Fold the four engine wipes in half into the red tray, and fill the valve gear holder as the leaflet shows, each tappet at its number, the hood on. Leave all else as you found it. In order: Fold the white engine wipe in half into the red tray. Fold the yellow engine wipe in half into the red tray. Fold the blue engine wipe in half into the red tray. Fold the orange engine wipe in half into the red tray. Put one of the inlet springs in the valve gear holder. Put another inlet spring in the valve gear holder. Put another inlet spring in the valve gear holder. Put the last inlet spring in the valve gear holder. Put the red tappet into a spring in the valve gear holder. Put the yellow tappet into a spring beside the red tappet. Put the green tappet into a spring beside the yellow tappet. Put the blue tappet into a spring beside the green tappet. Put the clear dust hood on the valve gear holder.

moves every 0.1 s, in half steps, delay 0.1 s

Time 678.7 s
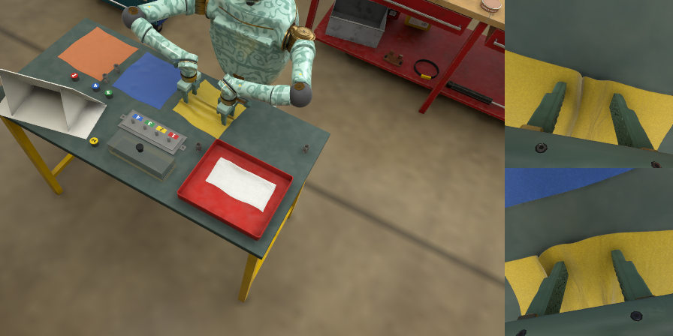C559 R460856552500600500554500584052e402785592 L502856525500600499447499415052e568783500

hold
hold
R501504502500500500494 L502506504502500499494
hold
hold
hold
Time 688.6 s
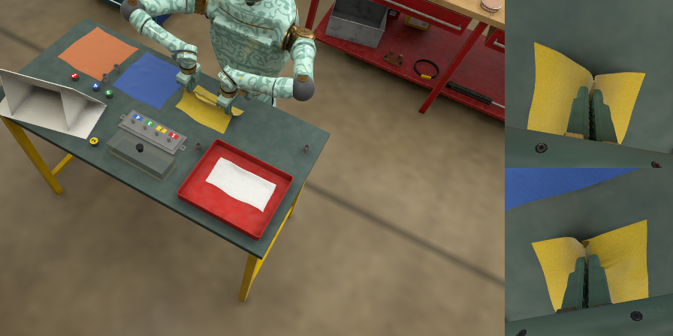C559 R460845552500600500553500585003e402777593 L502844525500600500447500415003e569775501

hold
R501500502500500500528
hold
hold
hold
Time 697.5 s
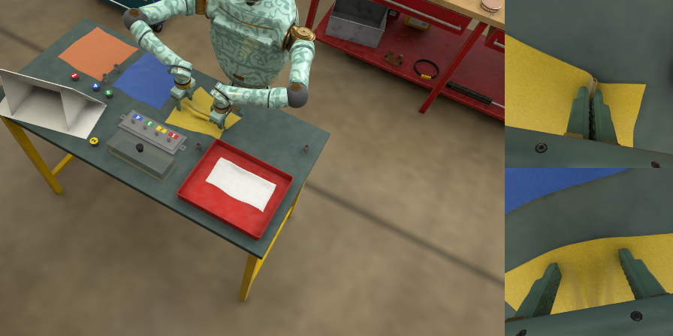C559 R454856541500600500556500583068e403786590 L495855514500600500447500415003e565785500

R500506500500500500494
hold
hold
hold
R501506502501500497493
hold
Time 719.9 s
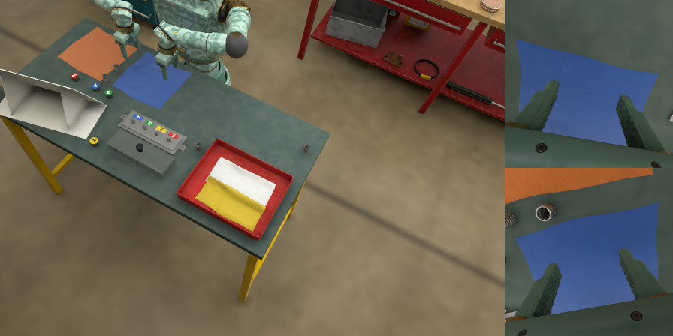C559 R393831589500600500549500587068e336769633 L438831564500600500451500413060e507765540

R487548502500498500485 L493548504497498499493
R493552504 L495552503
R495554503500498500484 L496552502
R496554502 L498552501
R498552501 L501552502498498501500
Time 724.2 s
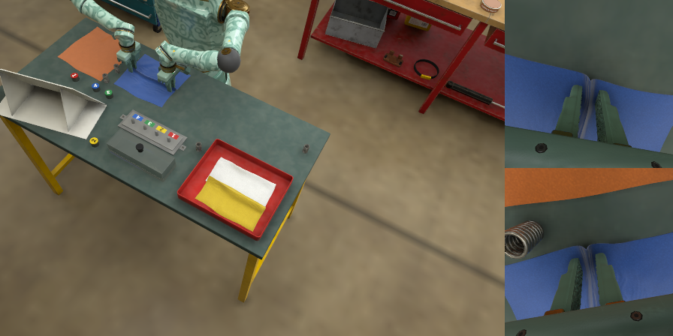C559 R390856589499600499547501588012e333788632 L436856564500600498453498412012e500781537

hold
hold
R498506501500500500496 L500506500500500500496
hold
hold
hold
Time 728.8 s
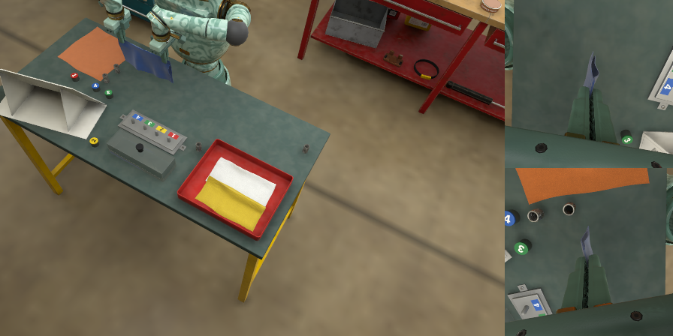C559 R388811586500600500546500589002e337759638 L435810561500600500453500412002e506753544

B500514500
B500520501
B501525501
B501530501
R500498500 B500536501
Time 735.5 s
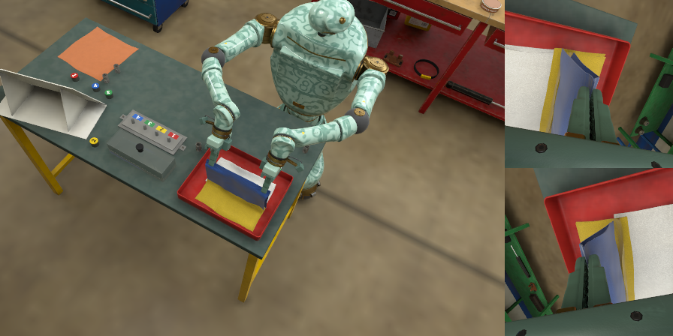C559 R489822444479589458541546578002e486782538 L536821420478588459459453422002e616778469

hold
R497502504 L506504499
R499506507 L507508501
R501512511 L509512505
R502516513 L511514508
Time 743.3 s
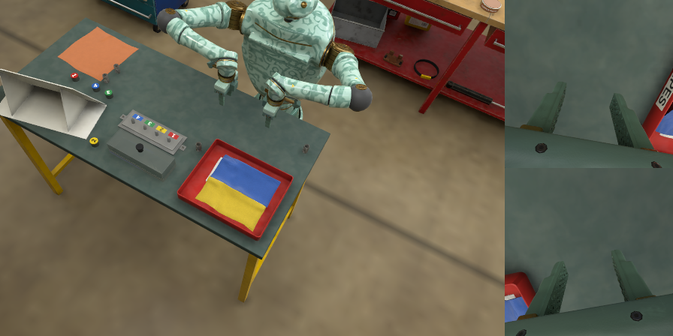C559 R497829530500600500546500589052e439770573 L544829506500600500453500411052e613764485

B499445501
B499444501
B499441500
B500439500
B500438500
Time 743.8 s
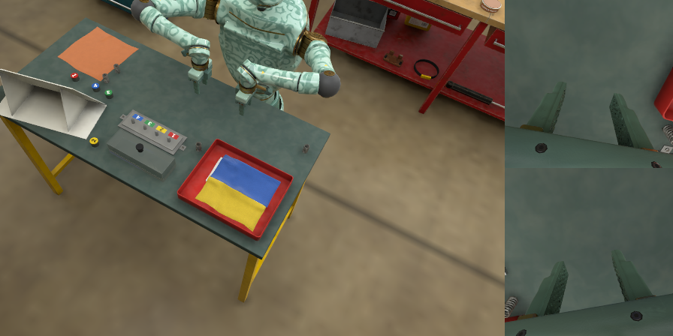C559 R470829544500600500546500589052e411770587 L517829520500600500454500411052e586764500

B499436500
B499436500
B499434500
B499434500
B499433500
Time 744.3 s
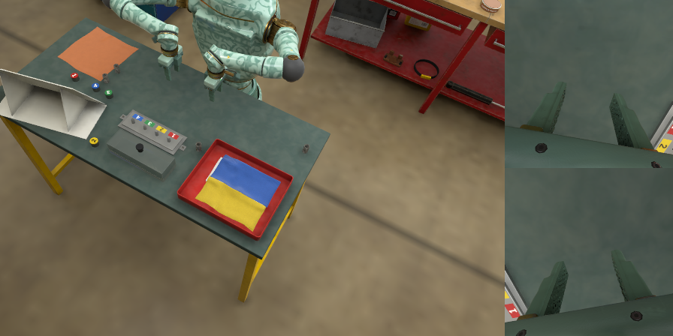C559 R438829561500600500546500589052e380770604 L485829536500600500454500411052e554764516

B499434500
B499433500
B500434500
B500434500
B499436500
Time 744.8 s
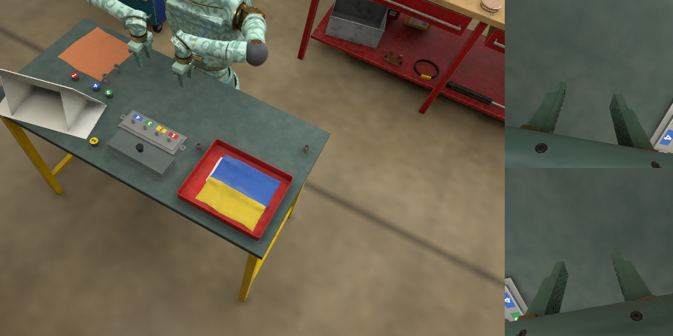C559 R406829578500600500546500589052e347770621 L452829553500600500454500411052e522764533

B499437501
B499438500
B499439500
B499442500
B500444500
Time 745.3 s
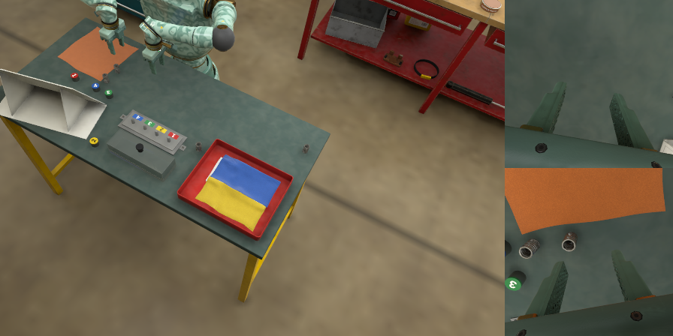C559 R375829594500600500546500589052e317770637 L422829569500600500454500411052e491764549

B500446500
B499448500
B499452500
B499454500
B500458500
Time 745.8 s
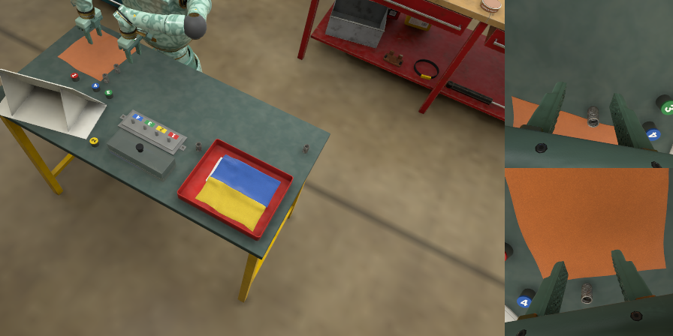C559 R349829607500600500546500589052e290770650 L395829583500600500454500411052e465764562

B500461500
B500464500
B499466501
B499470500
B500475500
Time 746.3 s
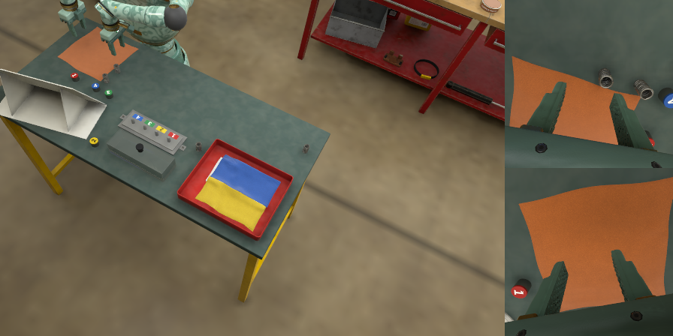C559 R330829617500600500546500589052e272770660 L377829593500600500454500411052e446764572

B500479500
B500482500
B500486500
B500490500
B500495500
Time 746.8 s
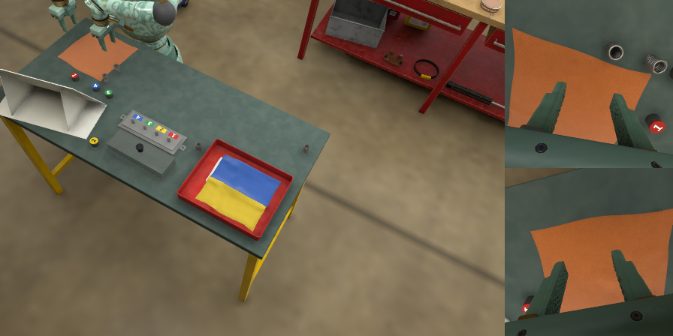C559 R320829622500600500546500589052e262770665 L367829598500600500454500411052e436764577

hold
hold
R506512508500502500500 L504512503500502500500
R510528515 L505528506
R514542520500504500500 L509540509498504501500
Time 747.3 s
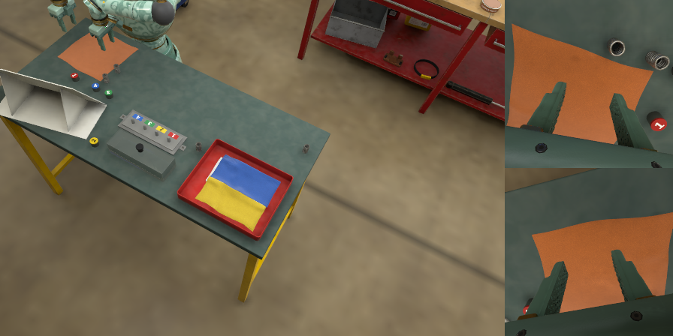C559 R319830623500600500547500588052e261770665 L366830598500600500453500412052e435765578

R516548519500506500500 L511548508498506501500
R512550516500506500500 L510550506498506501500
R509552513501506502500 L507552505500506500500
R506552508 L504552503500504500500
R502552504500502500500 L503552501498502501500
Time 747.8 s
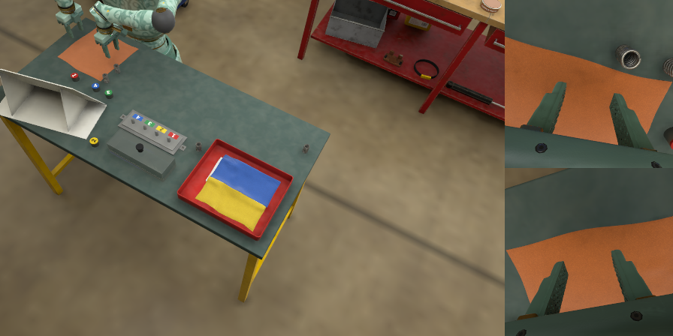C559 R323843627500600500551500586052e261777663 L368843600499600500449499414052e435773575

R501544502 L503548501
R501536502 L501538502
R500524500 L500524500500500500500
R500516500 L502516499
R501512502 L501512502
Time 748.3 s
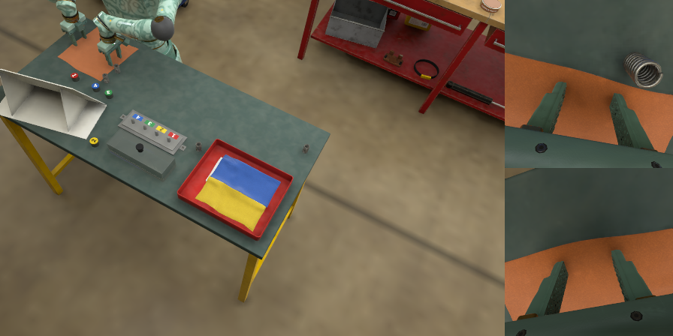C559 R323855627500600500552500585052e261785661 L368854600499600499448499414052e434781574

R501510502 L501508502
R500506500 L500506500
L500506500
R500506500
hold
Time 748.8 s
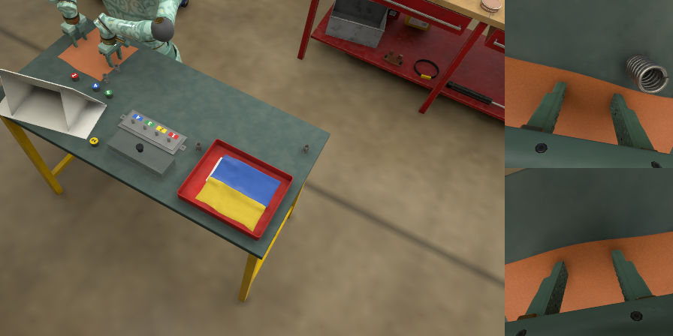C559 R323856628500600500552501585052e261787661 L368856600499600499448498414052e434782574

hold
R498506501500500500494 L500506500502500499494
hold
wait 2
R500506500502500499493 L501506502500500500494
hold
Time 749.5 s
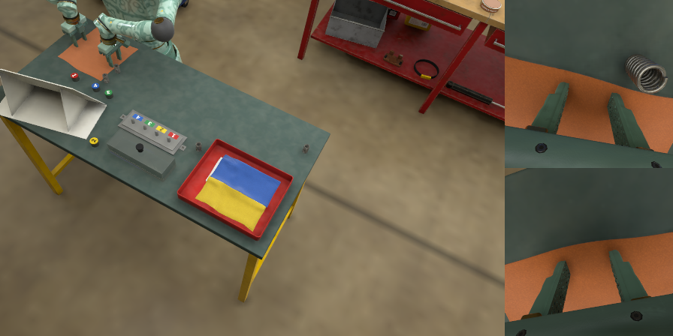C559 R323856628499600499552501585047e261787661 L368856600499600499448498414047e434782574

R500506500500500500500
L501506502502500499500
R500506500500500500494 L501506502502500499493
hold
hold
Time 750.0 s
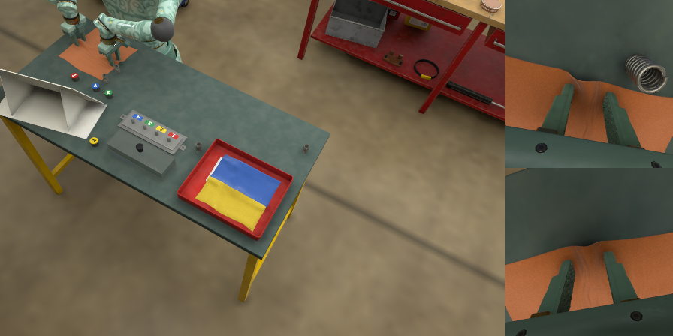C559 R323856627499600500552501585035e261786661 L368856600499600499448498414035e434782574

hold
R501506502501500497494 L501506502502500499494
hold
R498506501500500500500
hold
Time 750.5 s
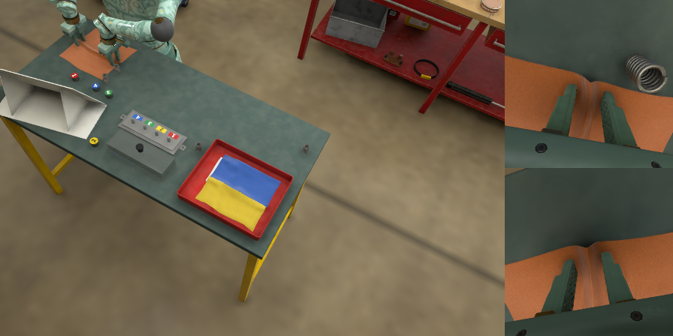C559 R323856627500600500552500585030e261787661 L368856600499600499448498414029e434782574

R501506502500500500493 L501506502500500500494
hold
hold
L503506501502500499500
R498506501502500499494 L501506502502500499493
hold
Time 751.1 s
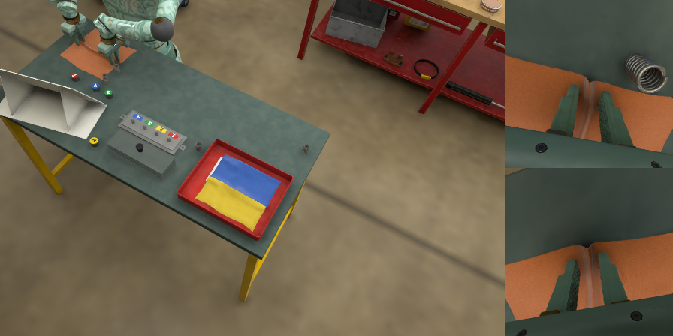C559 R323856627500600499552501586023e261787661 L368856600499600498448498414024e434782574

hold
hold
R500506500500500500494 L501506502502500499494
hold
hold
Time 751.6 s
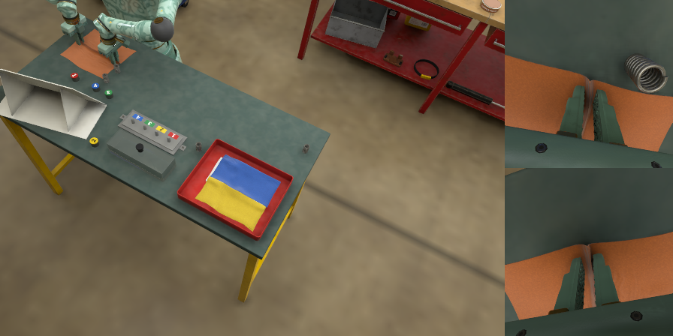C559 R323856627500600500552501586012e261787661 L368856600499600499448499414012e433782574

hold
R501506502500500500496 L501506502500500500496
hold
R499506503502500499497 L503506501502500499497
hold
hold
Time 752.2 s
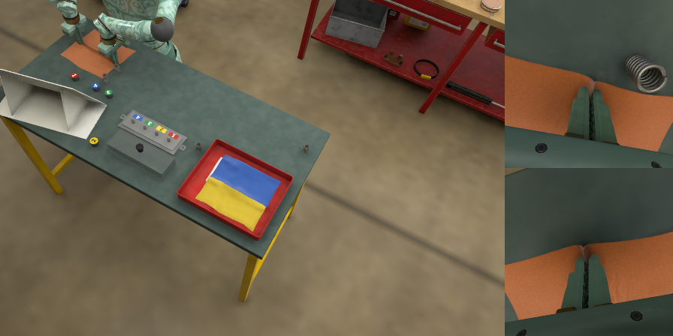C559 R323856628500600500552500586003e261787661 L368856600499600499448499414003e433782574

R498506501500500500500
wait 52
R498498501 L501498502
R498488501 L501488502
R500476500 L501474502
R501464502 L501464502
R501458502 L501458502
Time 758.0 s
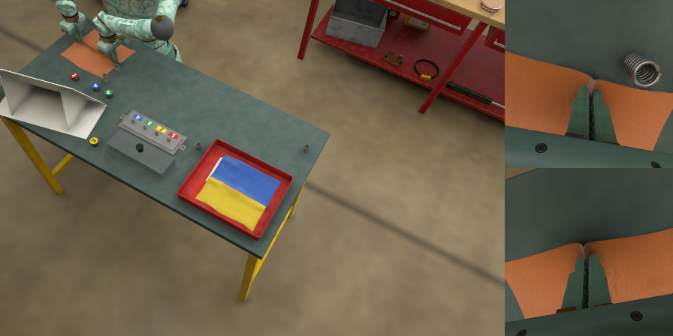C559 R323853627500600500552500586003e260785661 L368852600499600499448499414003e434780574

R500456500 L500456500
R500454500 L500454500
R501454502 L500454500
R501456502 L499454503
R500454500 L498454501
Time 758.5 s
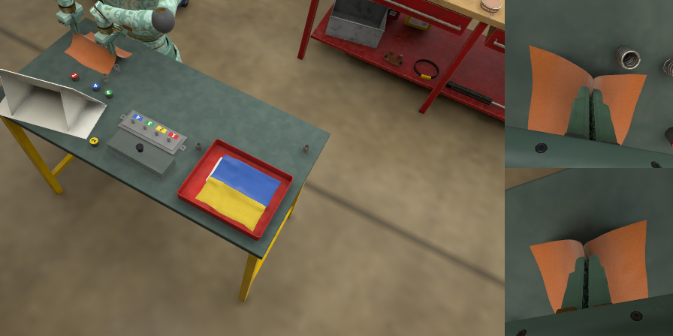C559 R323841628500600500552500586003e261776663 L368840600500600499448499414003e435772576

R500454500 L500454500501500502500
R502454499 L500454500
R502456499500498500500 L500456500500498500500
R499456498500496500500 L498454501
R496454497 L499454503502496499500
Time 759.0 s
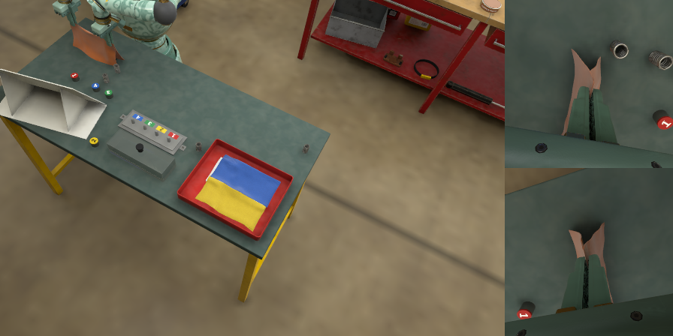C559 R323828627500600500551500586003e262767665 L368828600499600499449499414003e437764578

R496454497500496500500 L503456501502496499500
R497456495500496500500 L503456501500496500500
R496456493502496499500 L501456502500496500500
R495458494 L501458502502496499500
R496462496500496500500 L500462500
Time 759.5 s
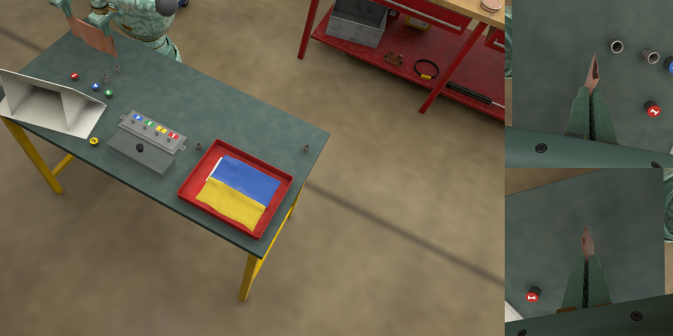C559 R322816626500600500548500588003e263760668 L368815600500600500452499412003e439756581

R498472496 L500472500500498500500
R498482496 L501480502
R499492498
R500496500
L500500500
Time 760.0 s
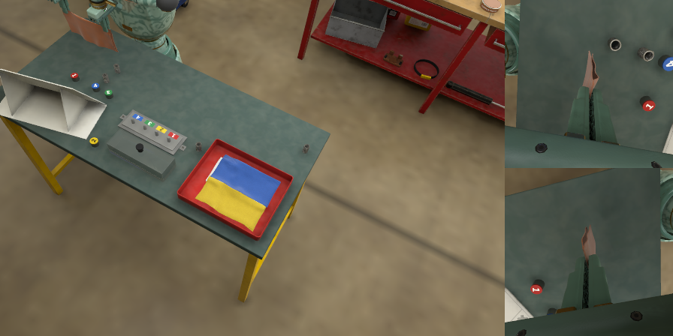C559 R321810625500600500547500589003e264756669 L368810600500600500453500412003e439752583

hold
hold
hold
hold
B500502500
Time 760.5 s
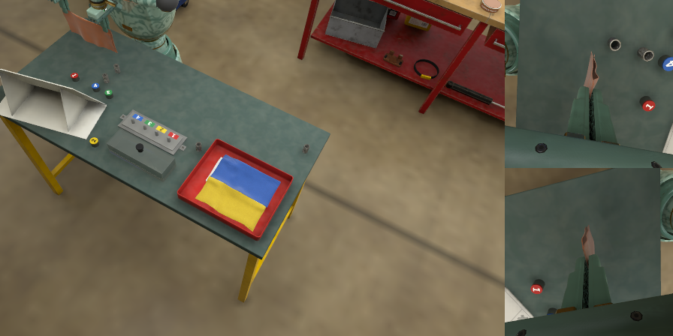C559 R321810625500600500547500589003e264756669 L368810600500600500453500412003e439752583

B500505500
B500510500
B501514500
B501518500
R500500500 B501523500
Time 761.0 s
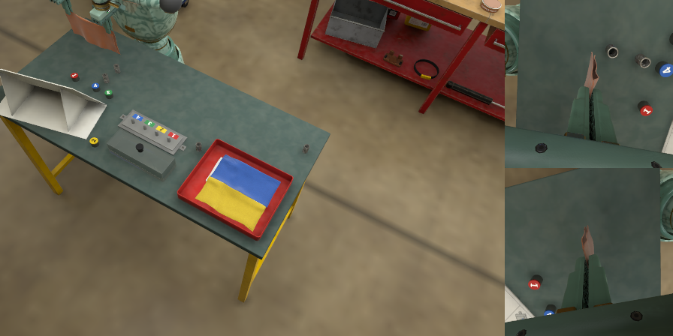C559 R325810623500600500547500589003e267756667 L373810598500600500453500412003e443752581

B501527500
B501531500
B501535500
B501538500
B501541500
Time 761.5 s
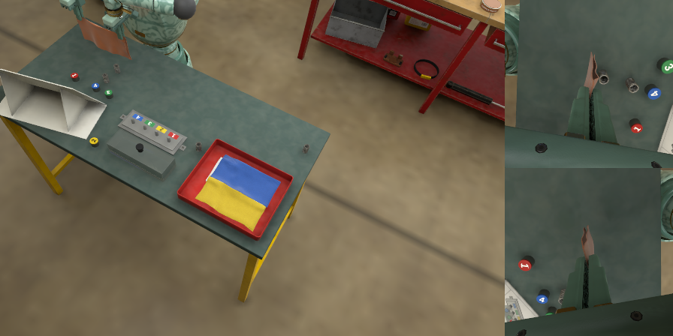C559 R340810615500600500547500589003e281756660 L387810590500600500453500412003e457752574

B502545499
B502548499
B502551500
B502555500
B502557500
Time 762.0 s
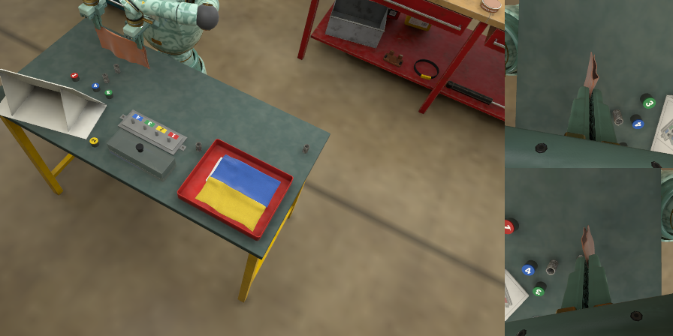C559 R363810602500600500547500588003e303756648 L410810577500600500453500412003e479753561

B502558500
B502560500
B502563500
B502565500
B502566500
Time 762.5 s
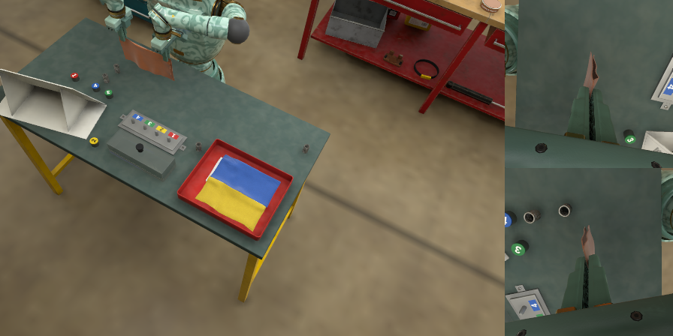C559 R392810586500600500547500588003e332756632 L439810561500600500453500412003e507753546

B502566500
B503566499
B503567499
B502568500
B502568500
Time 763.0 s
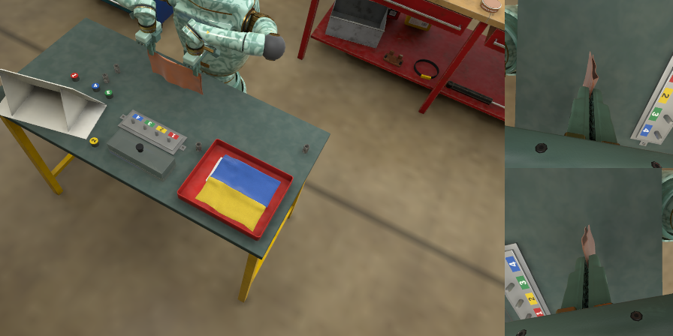C559 R424810568500600500547500588003e364756615 L471810543500600500453500412003e539752528

B502567500
B502566500
B502565500
B503564500
B502562500
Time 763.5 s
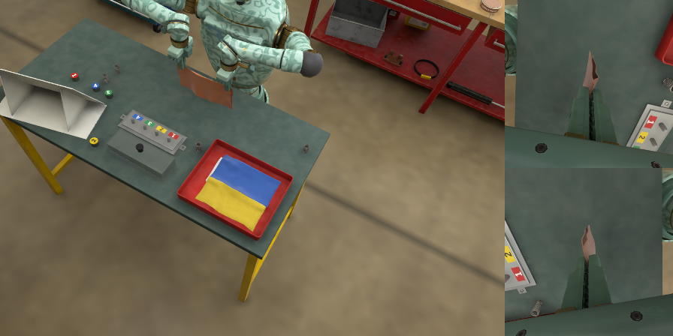C559 R457810551500600500547500588003e396756597 L504810525500600500453500412003e572753510

B502560499
L501498502 B502557499
B502556500
B502554500
B502551500
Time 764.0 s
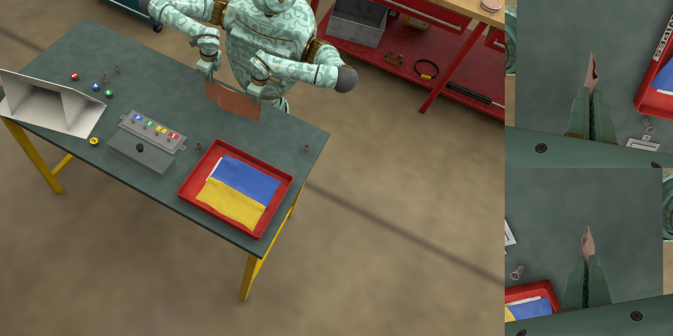C559 R485810535500600500547500588003e425756581 L532810510500600500453500412003e600753494

B502547500
B501545500
B501541500
B501537500
B501534500
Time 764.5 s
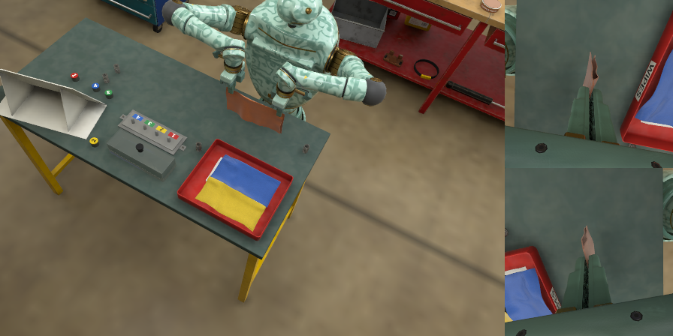C559 R507810523500600500547500588003e448756569 L554810498500600500453500412003e623753482

B501530500
B501526500
B501522500
B501517500
B501513500
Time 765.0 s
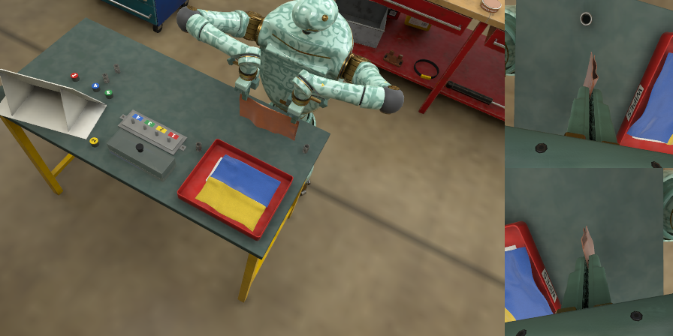C559 R520810516500600500547500588003e461756561 L567810491500600500453500412003e637753474

B500509500
B500505500
hold
hold
hold
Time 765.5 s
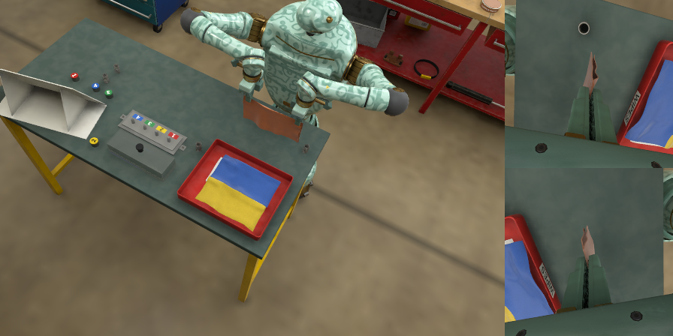C559 R522810514500600500547500588003e465756559 L570810489500600500453500412003e641753472

hold
hold
hold
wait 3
R496500493498500501500 L496500493498500501500
R492500484496500502500 L494500483496500502500
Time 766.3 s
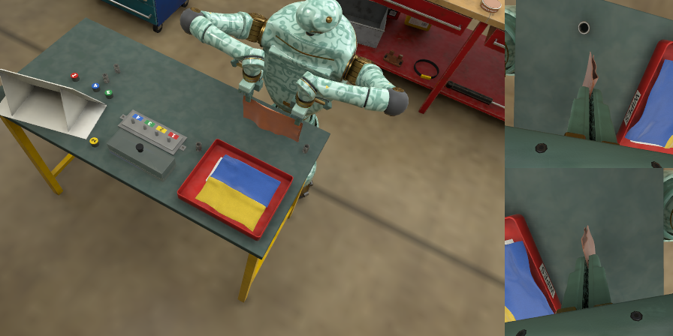C559 R522810514500600500547500588003e465756559 L570810489500600500453500412003e641752472

R488500472495500503500 L490500471495500503500
R484500463493500504500 L486500462493498504500
R479502452492500506500 L481502453491498504500
R475502445490498507500 L478504446491500504500
R473502440489498505500 L475504441489500505500
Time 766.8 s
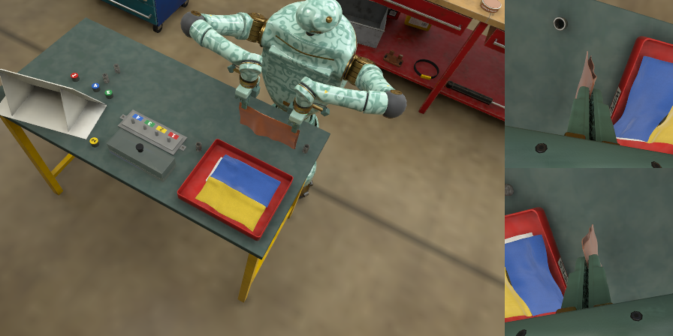C559 R518811504497600494547507588003e466758556 L565810479497600494454493412003e639754471

R472502438487500506500 L474502439487500506500
R470502439487500506500 L473502437487500504500
R470502439487500506500 L473502435485498505500
R469502437486500507500 L473504435486498507500
R467502438485500510500 L472504438486500507500
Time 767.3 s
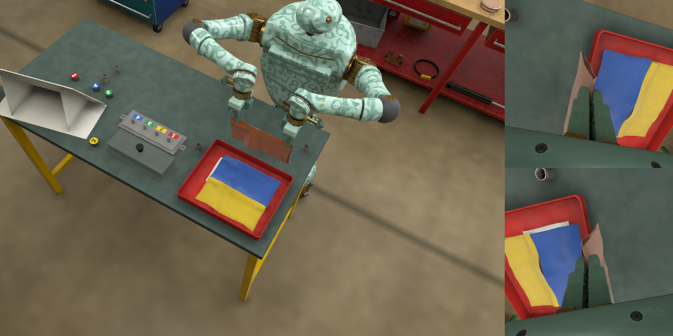C559 R510811486492598484546518587003e468762551 L557811462492598483455481413003e635759468

R466502436485500510500 L471502436484500508500
R465504437486500507500 L470502435484500508500
R465502437486500507500 L470502435486500507500
R465502437485500510500 L470504435485500505500
R464502440485500510500 L471504436483500506500
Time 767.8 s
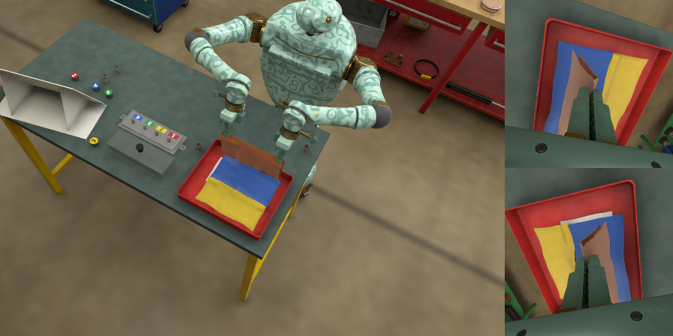C559 R501812469486595471544532584003e470768545 L549812444485595472456468416003e630764466

R464502440486500507500 L470502435484500508500
R463504438486500507500 L470504435484500508500
R463504438485500510500 L471504436483500506500
R464504440485502510500 L471504436485500505500
R464504442485502510500 L471504436486498507500
